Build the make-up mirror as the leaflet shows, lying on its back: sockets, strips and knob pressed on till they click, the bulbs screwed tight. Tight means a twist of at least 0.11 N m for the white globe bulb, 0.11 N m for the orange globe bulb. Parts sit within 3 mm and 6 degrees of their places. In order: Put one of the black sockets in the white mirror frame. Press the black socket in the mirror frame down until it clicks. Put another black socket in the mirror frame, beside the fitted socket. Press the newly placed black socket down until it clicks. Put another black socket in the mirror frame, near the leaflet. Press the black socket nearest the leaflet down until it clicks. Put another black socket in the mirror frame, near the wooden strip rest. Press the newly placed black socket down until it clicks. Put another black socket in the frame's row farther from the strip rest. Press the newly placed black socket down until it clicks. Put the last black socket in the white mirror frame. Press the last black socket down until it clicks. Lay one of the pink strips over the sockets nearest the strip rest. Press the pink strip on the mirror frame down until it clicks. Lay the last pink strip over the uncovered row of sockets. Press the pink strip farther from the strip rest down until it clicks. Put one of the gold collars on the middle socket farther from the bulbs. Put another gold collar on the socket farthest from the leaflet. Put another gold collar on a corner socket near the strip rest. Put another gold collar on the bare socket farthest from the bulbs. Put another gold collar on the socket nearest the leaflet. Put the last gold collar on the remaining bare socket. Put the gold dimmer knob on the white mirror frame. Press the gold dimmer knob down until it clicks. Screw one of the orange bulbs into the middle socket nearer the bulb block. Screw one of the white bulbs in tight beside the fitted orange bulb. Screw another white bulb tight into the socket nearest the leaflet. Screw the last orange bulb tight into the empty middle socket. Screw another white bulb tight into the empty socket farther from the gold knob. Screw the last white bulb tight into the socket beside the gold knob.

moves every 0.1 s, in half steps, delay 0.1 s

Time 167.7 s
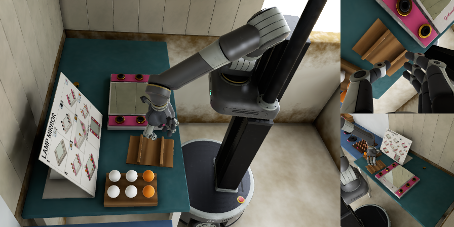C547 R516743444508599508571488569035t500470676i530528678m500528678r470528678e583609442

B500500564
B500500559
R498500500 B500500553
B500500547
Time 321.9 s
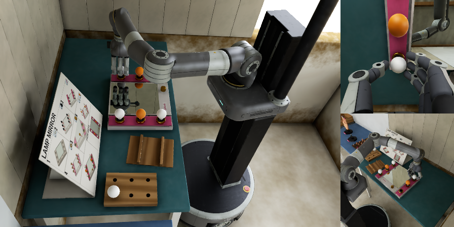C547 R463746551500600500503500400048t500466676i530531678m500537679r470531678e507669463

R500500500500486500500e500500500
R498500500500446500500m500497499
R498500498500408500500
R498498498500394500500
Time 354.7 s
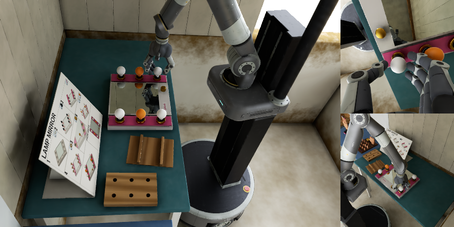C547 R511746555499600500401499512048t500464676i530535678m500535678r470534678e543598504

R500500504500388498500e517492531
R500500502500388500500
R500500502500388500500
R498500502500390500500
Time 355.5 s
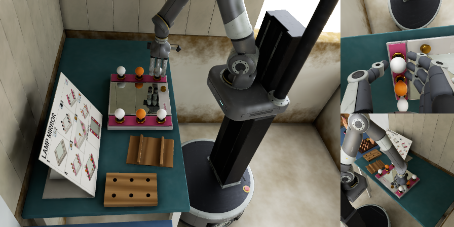C547 R510746555500600500505500400046t500466676i530532678m500536678r470532678e552595520

R498500498500460500500t500506498i500497499m500495499r500497499
R500500500500518500500t500514495i500494498m500490498r500493498
R502500498500578500500t500520492i500491497m500487497r500490497
R504500498500608500500t500514496i500494499m500490499r500494499
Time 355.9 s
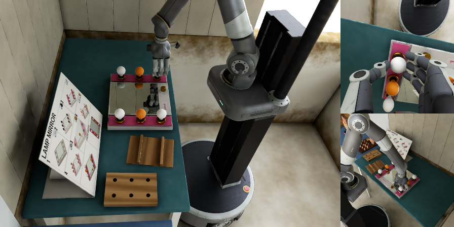C547 R510746556500600500516500401039t500471675i530526677m500534678r470526677e553595521

R504500498500614500500i500496500m500488498r500497500
R502500498500616500500t500509498i500499501m500489499e479504467
R502500496500616500500t500506499i500501501m500490499r500501501
R500502496500616500500t500503500i500503501m500491499r500503501
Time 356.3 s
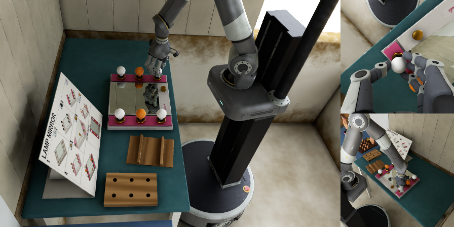C547 R511746555500600500433500425039t500473675i530522676m500535679r470521676e549595515

R500502498500616500500t500502500i500504501m500493499r500504501
R500502498500614500500t500501500i500504501e474512459
R500502498500614500500t500501500m500494499r500503501
R500502500500616500500t500501500
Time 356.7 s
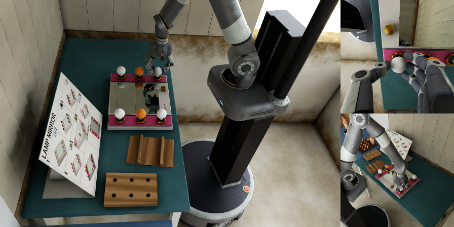C547 R511746554500600500400500505040t500472676i530525678m500535679r470525677e544597507

R500504500500614500500t500501500i500502500m500495499r500502500
R500502500500614500500t500500499e466526449
R500502500500614500500t500500499m500496499r500501500
R498504500500616498500
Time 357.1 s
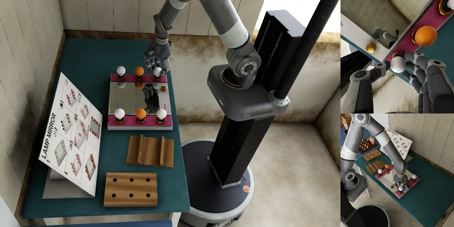C547 R510746554500600500441500581041t500470676i530527678m500534679r470527678e538601497

R498502500500616498500t500502500m500495499
R500502500502614500500t500506499i500498500m500494499r500498500
R500502500502614500500t500510498i500496499m500493498r500496499
R498502500500616500500t500511497m500492498r500496499
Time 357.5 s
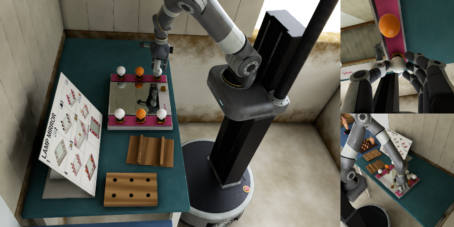C547 R510746554500600500527500596040t500470675i530527678m500533678r470526678e530609485

R498502502500614500500t500508498m500493498r500498499e462560447
R500502504500614500500t500505499i500501500m500493499r500501500
R502502504500614500500t500503500m500494499
R502502504500616500500t500502500i500502501m500495499r500502501
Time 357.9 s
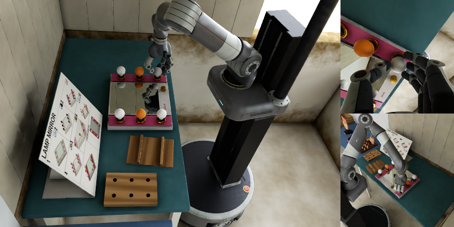C547 R509746554500600500592500540039t500471675i530525677m500534678r470524677e523622473

R502502504500616498500t500502500i500502501r500502501
R502502504500614498500t500502500
R504504504500610500500m500496499r500502500
R504506504500608500500t500505498i500500499m500495499r500500499
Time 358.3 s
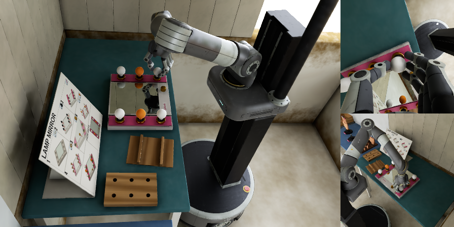C547 R509746555500600500589500454040t500470676i530526678m500533678r470526678e517636465

R502506504500608500500t500510497i500497499m500492499r500497499
R500508504498604500500t500517494i500493498m500488497r500493498e479572483
R502508504498598500500t500522492i500490498m500483496r500490498
R504508504498590500500i500492498
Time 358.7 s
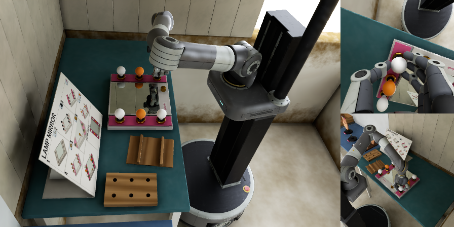C547 R510747556500600500528500404039t500474675i530522676m500535678r470522676e512652460

R506508502500578498500i500494498m500478495r500494498
R508506500500564498500i500496499m500475494r500496499
R506506498498552500500t500517494m500473493
R504504498498536500500t500516495i500501501m500474493r500499500
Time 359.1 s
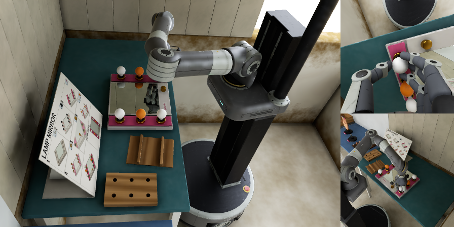C547 R510747557500600501474501404038t500477674i530514674m500538679r470515675e510663458

Rt500514495i500504501m500476494
Rt500513496i500506502m500480495
R502506498498502500500t500511497m500481496r500501501
Rt500510497i500505502m500478495
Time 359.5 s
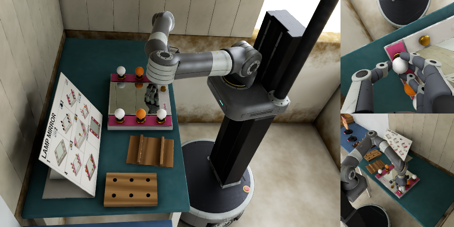C547 R511747556500600501464501407038t500477674i530516675m500538679r470516675e510665458

R502504496t500505499i500501500m500489498r500501500
R500502496t500501500i500497499m500500501r500499500
R500502494t500499500i500498499m500502500r500501500
R500502492t500498500i500500499m500503500r500503500
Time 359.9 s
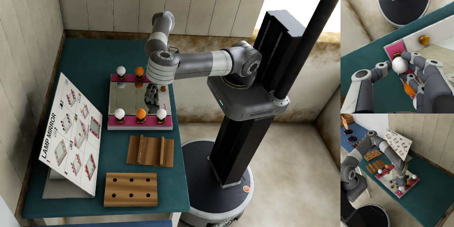C547 R510747556500600501463501407040t500475675i530517675m500538680r470516675e510665458

R500496494t500498499i500503499m500504499r500504499
R502486496t500492500i500513501m500507499r500513501
R504466496t500492500i500514502r500514502
R506444498t500483501i500521503m500512500r500521503e506482496
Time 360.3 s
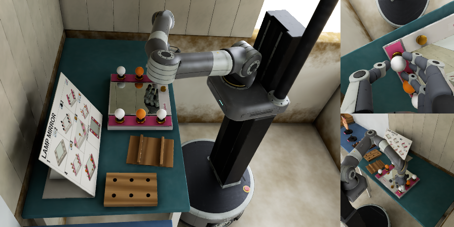C547 R510744555500600500463500407051t500469675i530524675m500543679r470524676e511664457

R516430493t500478501i500525502m500518499r500525502e506500490
R527424483t500473501i500529502m500524500r500528501e511494484
R539422477t500475500i500526500m500521499r500526500e515484479
R545424474i500517500m500511500e517478481
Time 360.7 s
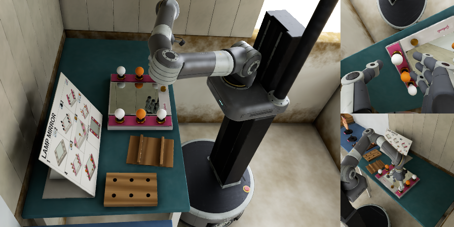C547 R515728552499600501463500407096t500446676i530553679m500565679r470553679e513661454

R541430475m500502499e523460481
R539436477m500496500
R533448481m500494500
R522466487m500496500e514480492
